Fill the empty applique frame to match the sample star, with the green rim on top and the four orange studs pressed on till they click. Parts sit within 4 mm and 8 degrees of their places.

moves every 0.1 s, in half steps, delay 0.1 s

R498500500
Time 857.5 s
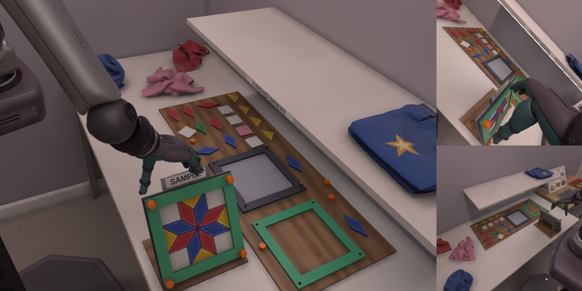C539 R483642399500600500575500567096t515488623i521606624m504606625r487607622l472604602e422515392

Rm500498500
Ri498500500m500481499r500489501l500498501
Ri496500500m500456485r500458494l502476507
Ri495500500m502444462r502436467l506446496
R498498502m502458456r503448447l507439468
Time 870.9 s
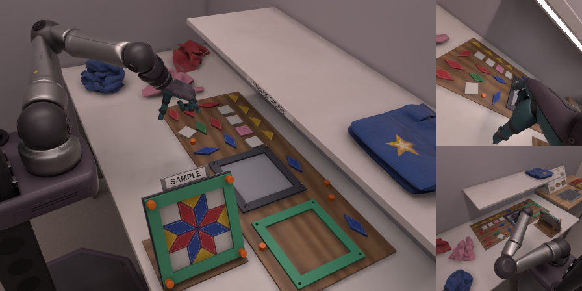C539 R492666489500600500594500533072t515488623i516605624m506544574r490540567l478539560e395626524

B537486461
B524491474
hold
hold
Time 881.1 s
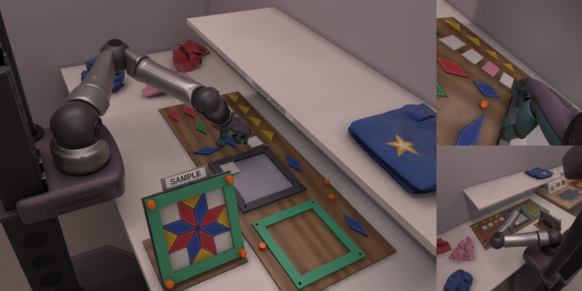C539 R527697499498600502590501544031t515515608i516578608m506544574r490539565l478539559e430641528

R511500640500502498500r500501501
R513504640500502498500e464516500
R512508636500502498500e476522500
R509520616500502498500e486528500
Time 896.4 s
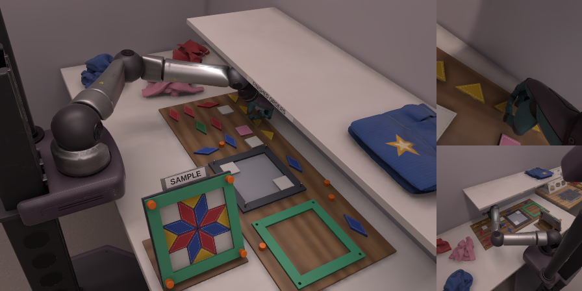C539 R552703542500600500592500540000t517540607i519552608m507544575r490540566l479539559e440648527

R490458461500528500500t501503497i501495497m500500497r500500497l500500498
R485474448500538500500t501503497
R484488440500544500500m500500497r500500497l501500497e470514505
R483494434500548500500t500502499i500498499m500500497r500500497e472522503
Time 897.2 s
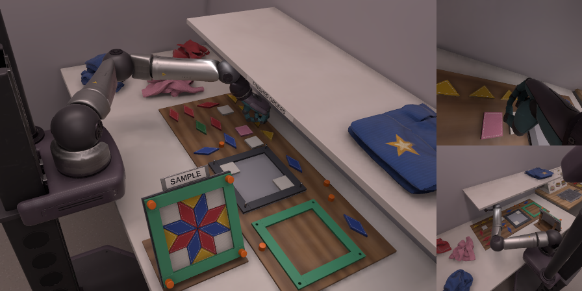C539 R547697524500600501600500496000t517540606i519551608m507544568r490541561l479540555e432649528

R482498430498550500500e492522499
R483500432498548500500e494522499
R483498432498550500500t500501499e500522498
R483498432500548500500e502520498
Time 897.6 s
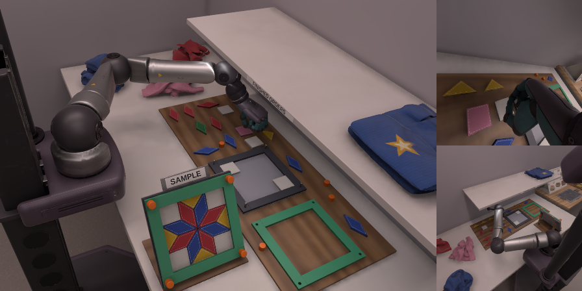C539 R544697512500600500593500464000t517540606i519551608m507544568r490541560l479540554e430653528

R483500432500548500500e506520497
R483500432500548500500e508520497
R485500432500548500500e512522496
R483498432500550500500
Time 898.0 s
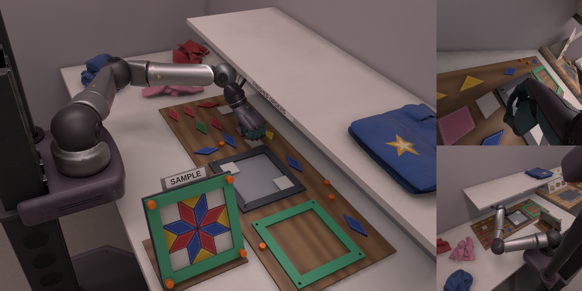C539 R542697502500600500582500442000t517539606i519551607m507544568r490541560l479540554e430656527

R483500432500550500500
R483502432500548500500
R483510434498546500500t501502499
R487520443498540500500e521522494
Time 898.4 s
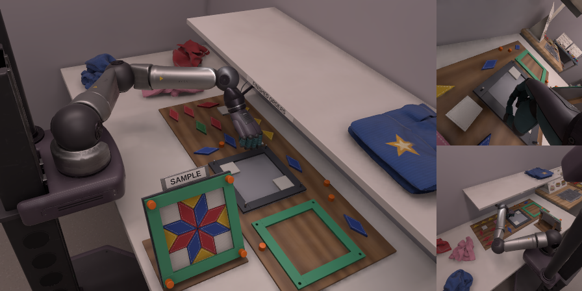C539 R539697490501600500561500421000t517539606i519551607m507544568r490541560l479540554e433658527

R489528455500532502500e519528493
R493526471500520502500t500502499e515524493
R495520485e506512497
R497510494
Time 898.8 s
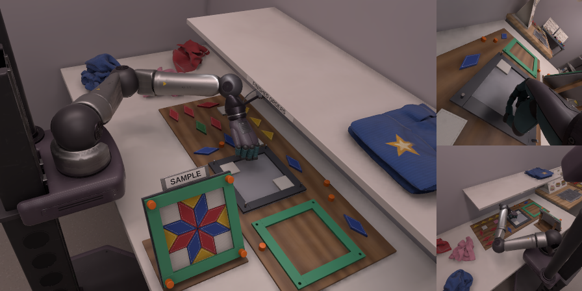C539 R537702483500600500546500411000t518539606i519551607m507544568r490541560l479540554e436662526

hold
R500500498
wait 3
R500494498
R500488498
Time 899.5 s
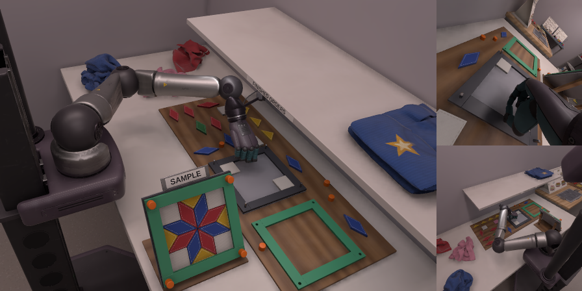C539 R537703483500600500546500411000t517539606i519551607m507544568r490541560l479540554e436662526

R500476502500498500500
R501468508500492500500
R506470523500482500500t500497500i500504500m500500502r500500501l500500501
R508478537500470500500t499489502i498515501r500499503l500499503e481488505
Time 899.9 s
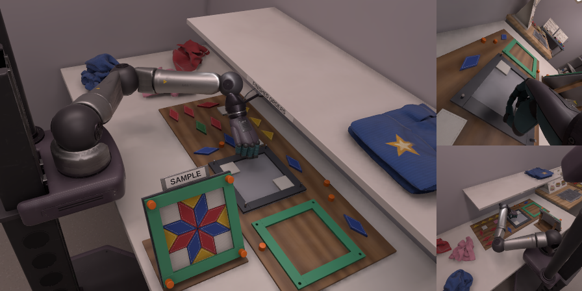C539 R538699484500600500548500412000t517539606i519551607m507544568r490541560l479540554e436660526

R512488551502462500500t499483501i498518500r500498503l500498503e478494504
R514494559502456498500t499485500i497517500m500500502r500499503l500498503
R516498562502454500500t500490500i499510500m499500505l500500502
R514500563500452500500t500496500r500500502
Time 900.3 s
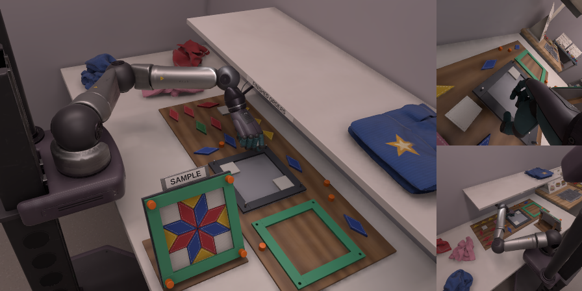C539 R540697495500600500569500428021t516522607i517572608m507544571r491539564l478538558e432658527

R516498562500452500500r500500502l500501501e482488503
R516498562500450498500m500500501r500501501e486490502
R517498564502452498500e488488502
R515500564502452500500e496480503
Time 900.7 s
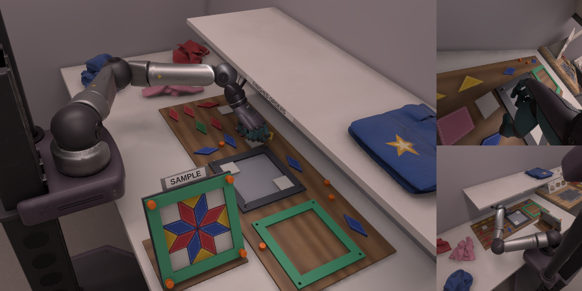C539 R543697506500600500587500451023t516521607i517573608m506544574r491540566l478539559e430655527

R514498563502452500500e498480502
R514498563500452500500
R516498562500452500500
R516498562502452500500
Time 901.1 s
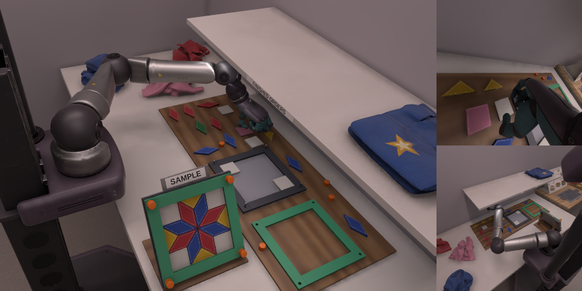C539 R546697517500600500597500477023t516521607i517573608m506544575r491540566l478539559e430651528

R516498562502452500500e512480500
R515498564502452500500
R515498564500452500500
R516500562502452500500
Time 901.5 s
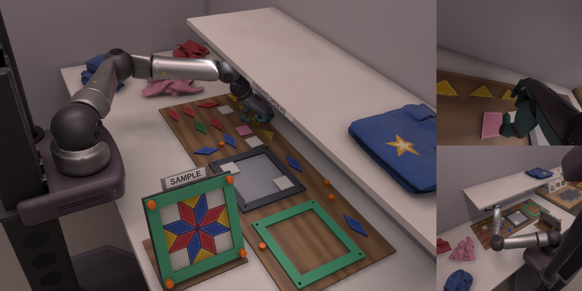C539 R548697527500600500600500502023t516521607i517573608m506544575r491540566l478539559e432649528

R516502560502452500500e528484497
R514508559502454500500e530492497
R512518551502460498500
R509526541502468500500
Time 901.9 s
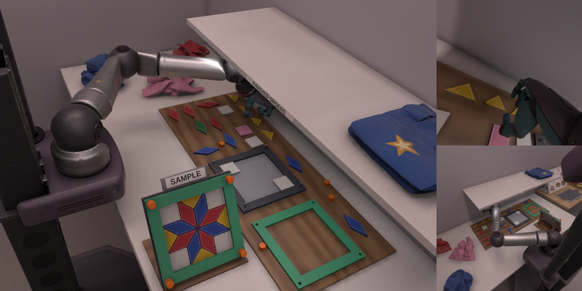C539 R551698538500600500595500530023t516521607i517573608m506544575r491540566l478539559e437646527

R506528523502480500500
R504520510
R500510502
hold
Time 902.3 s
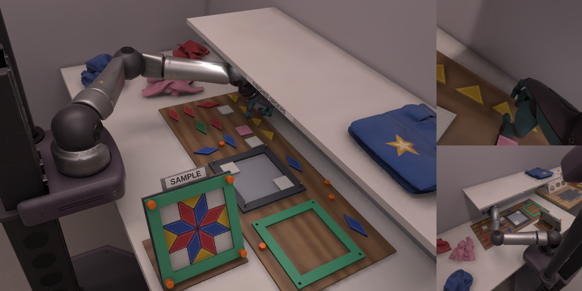C539 R552703542500600500591500541023t516521607i517573608m506544575r491540566l478539559e440646527

R500500498500500500500
hold
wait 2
R500500498500498500500
R500504498500496500500
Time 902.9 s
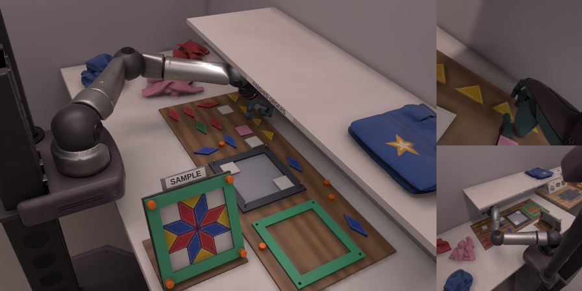C539 R552703543500600500591500541023t516521607i517573608m506544575r491540566l478539559e440646527

R500514498
R500522498500496498500
R500524498
R500518498e504516499
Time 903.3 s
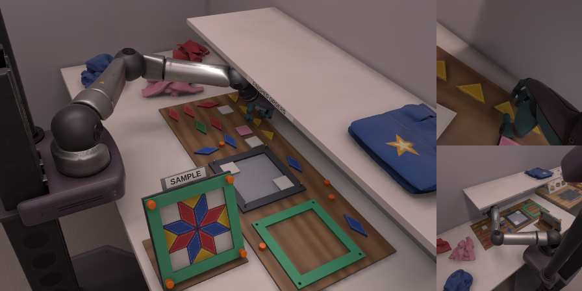C539 R552706543500600500590500543023t516521607i517573608m506544575r491540566l478539559e441647527

Re504512499
hold
hold
Rt500505500i500495500
hold
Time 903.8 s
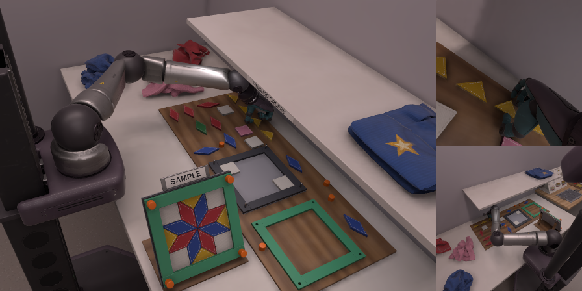C539 R552708543500600500590500543023t516521607i517573608m506544575r491540566l478539559e441649527

Rt501505500i501495500
Ri501495500
Rt500498499i500498499
Rt500501498i500496498m500500498r500500499l501500499
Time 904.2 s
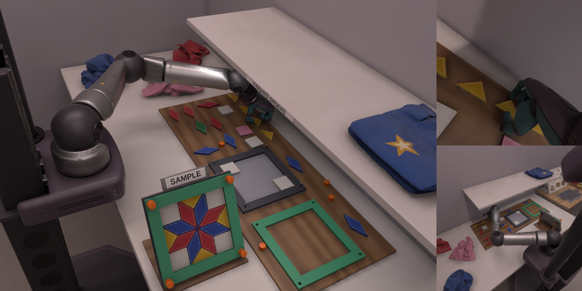C539 R552707543500600500590500543017t517524607i517569609m506544574r491540566l478539559e441649527

Rm500500497r500500497l501500497
R498492498t500505499i500496499m500500497
R499482496t500504499i501495499m500500497r499500497
R499462494500504500500m500500497r499500497l500500498
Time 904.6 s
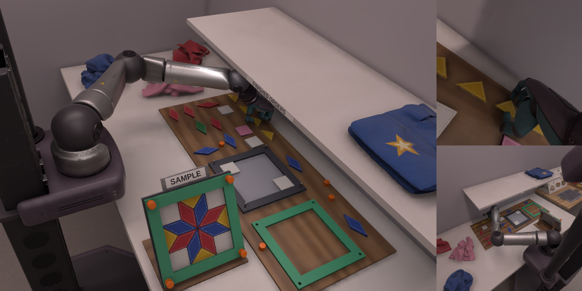C539 R552707543500600500590500543017t517524606i517568608m506544572r491540563l479539557e441649527

R498446488500508500500i501495498m500500497l500500498e494476503
R492444475500518500500m500500497r500500497l500500498e485482505
R487456460500528500500m500500497l500501498e477492506
R485474446500538500500e472502505
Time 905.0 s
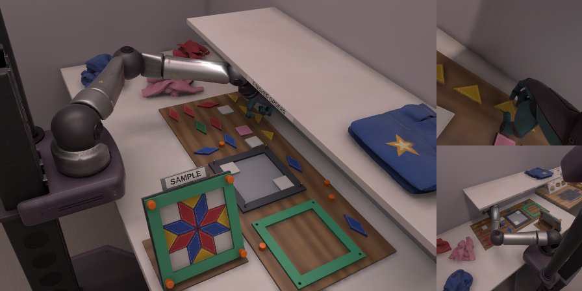C539 R552699540500600500593500537017t517524607i517568608m506544568r490540560l479540554e438645527

R484486438500544500500m500501497r500501498l500501498e470508505
R485496434500548500500e472516503
R483498434500550500500e472522503
R483498432500550500500r500502499e478520502
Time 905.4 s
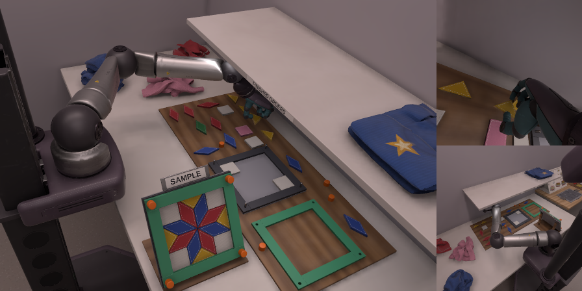C539 R549697530500600500599500512018t517524607i517568608m506545564r490541558l478541552e433647528

R481500432500548500500e482522501
R482496430500548500500e488522500
R483498432500550500500e492522499
R483500432500550500500e496522499
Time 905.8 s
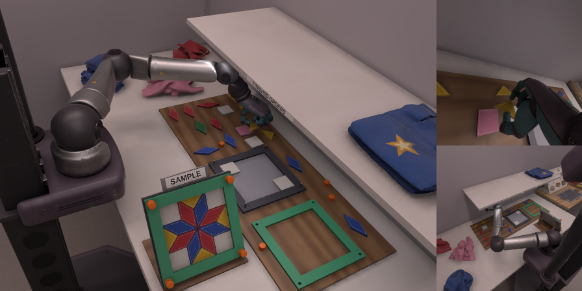C539 R546697519500600500599500483018t517524607i517568608m506545564r490543557l478541552e430651528

R483500432500550500500e498522498
R483498432498548500500e502524498
R483498432498550500500e506524497
R483498432500550500500e510522496
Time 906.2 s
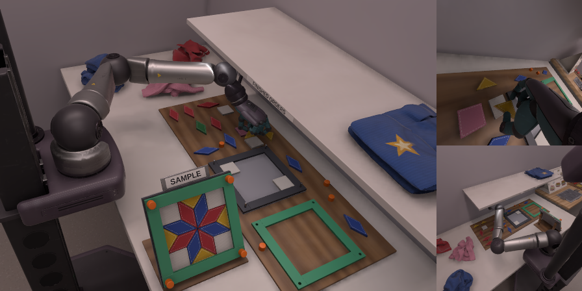C539 R544697509501600500591500459018t517524607i517568608m506545564r490543557l478541552e430653528

R483498432500550500500e512520496
R482500430500548500500e516514497
R483500432500548502500e520514497
R483504432500548502500
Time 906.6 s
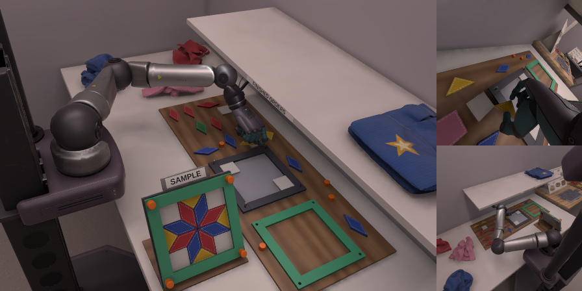C539 R541697496501600500573500431018t517524607i517568608m506545564r490543557l478541552e432657527

R483508436500548500500
R487520443498542500500
R489530455498532500500
R493528471500520500500
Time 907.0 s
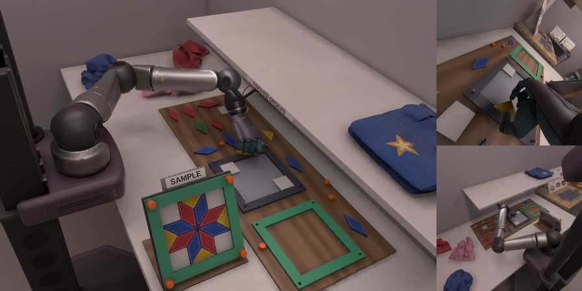C539 R538699486500600500551500414018t517524607i517568608m506545564r490543557l478541552e435660526

R495522483500510500500
hold
hold
hold
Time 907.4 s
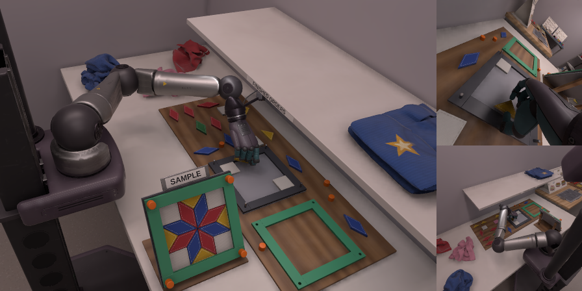C539 R537703483500600500546500411018t517524607i517568608m506545564r490543557l478541552e436661526

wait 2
R500500498
R500502498
R500504498500500502500
R499506496e506512497
R499506496e502512498
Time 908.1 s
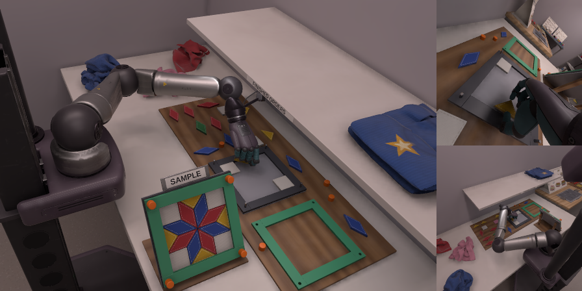C539 R537703483500600500546500411018t517524607i517568608m506545564r490543557l478541552e436661526

R499508496e500512498
R498508498e498508498
R496508501500498500500e494502501
Re494502501
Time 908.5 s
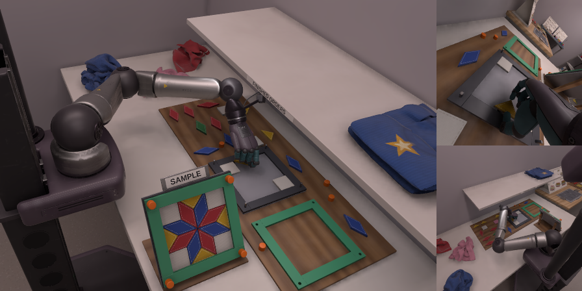C539 R537705483499600499546500411018t517524607i517568608m506545564r490543557l478541552e436663526

R496502499
hold
hold
hold
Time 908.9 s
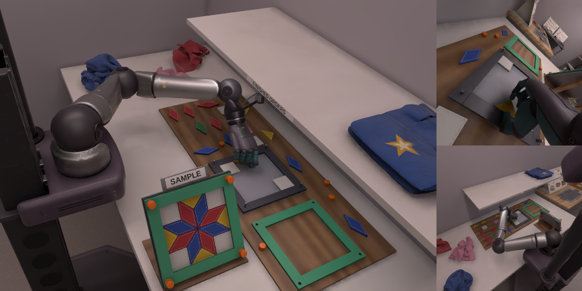C539 R537706483499600499547500412018t517524607i517568608m506545564r490543557l478541552e436663526

Rt500502499i500496498
Rt500501500i500499500
Rt500499500i500501500
Rt500496500i500503500
Ri500504500
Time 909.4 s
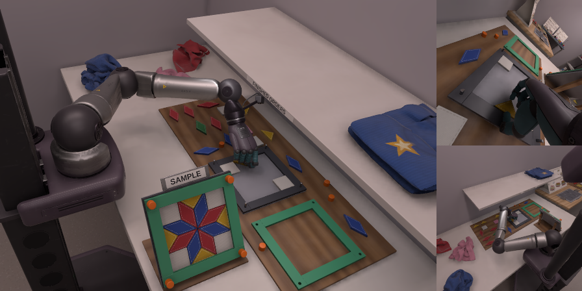C539 R537706483499600499547500412018t517524607i517568608m506545564r490543557l478541552e435663526

Rt500498500m500499504r500499502l500499502
Rm500500506r500500504l500499504
R500494498t500501499i500501499m500500506r500499504l500499503
R500484498m500500506
